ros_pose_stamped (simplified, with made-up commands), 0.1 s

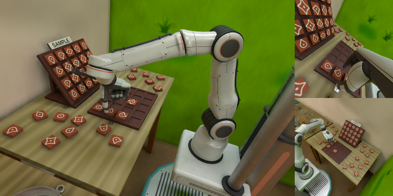R 547 65 72, 1 -1 -100, 3 -100 1, 36, tips 21 27 177, 21 106 179, 9 63 94, -14 60 83, -31 57 75. Base. Camera 229 711 602, 19 -82 -55, -94 -31 14
pose: {position: {x: 0.5471, y: 0.0653, z: 0.0715}, orientation: {x: 1.000, y: 0.014, z: 0.003, w: 0.006}}
gripper: {position: 0.0359}
thumb: {thumb_x: 0.0210, thumb_y: 0.0270, thumb_z: 0.1770}
index: {index_x: 0.0207, index_y: 0.1055, index_z: 0.1785}
middle: {middle_x: 0.0094, middle_y: 0.0628, middle_z: 0.0939}
ring: {ring_x: -0.0140, ring_y: 0.0596, ring_z: 0.0829}
little: {little_x: -0.0309, little_y: 0.0574, little_z: 0.0750}
base: {forward: 0.0000, left: 0.0000, turn_left: 0.000}

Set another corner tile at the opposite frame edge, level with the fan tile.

pose: {position: {x: 0.5238, y: 0.0993, z: 0.0757}, orientation: {x: 0.999, y: 0.031, z: 0.003, w: 0.006}}
gripper: {position: 0.0373}
thumb: {thumb_x: 0.0209, thumb_y: 0.0255, thumb_z: 0.1770}
index: {index_x: 0.0207, index_y: 0.1065, index_z: 0.1785}
middle: {middle_x: 0.0084, middle_y: 0.0628, middle_z: 0.1029}
ring: {ring_x: -0.0140, ring_y: 0.0575, ring_z: 0.0909}
little: {little_x: -0.0309, little_y: 0.0564, little_z: 0.0800}
